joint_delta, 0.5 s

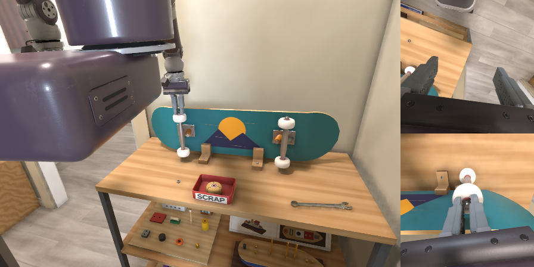R joints -8 69 15 55 0 42 8, 569 -119 226, -1 0 -100, 1 100 0, 14. L joints -8 13 33 121 0 13 9, 328 150 351, 0 0 -100, 0 100 0, 94. Torso joints 928. Base. Camera -231 -328 495, 90 15 -41, 13 -99 -6

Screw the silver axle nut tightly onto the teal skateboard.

R500498501502500499500515 B500500500
